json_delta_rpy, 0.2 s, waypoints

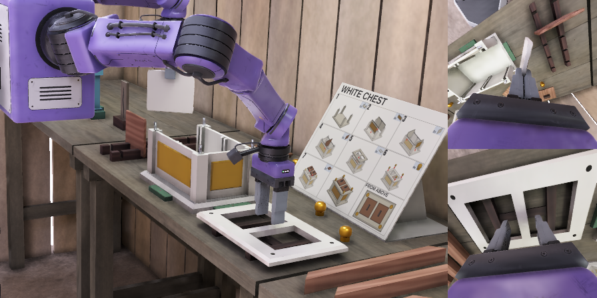R 454 -348 882, 0 0 -100, -3 100 0, 52. L 478 240 1084, 0 1 -100, 58 81 0, 7. Base. Camera -353 -1617 1417, 46 85 -26, 88 -47 5

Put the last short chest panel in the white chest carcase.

{"right": {"position": {"x": -0.2, "y": 0.7, "z": 0.4}}, "left": {"position": {"x": -9.7, "y": -66.4, "z": 22.1}, "rotation": {"roll": 0.0, "pitch": -0.1, "yaw": 24.8}, "grip": 0.00}}
